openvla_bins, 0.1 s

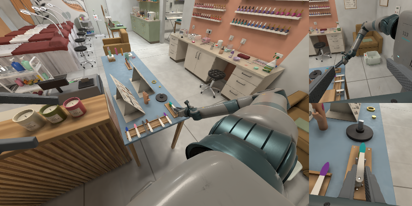R 197 53 937, -33 -8 94, 91 -31 30, 18. L -270 35 250, 89 4 45, 34 61 -72, 128. Base. Camera 780, 0 -69 -72

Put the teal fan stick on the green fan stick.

128 131 131 128 128 128 25 128 128 128 128 128 128 255 128 128 128
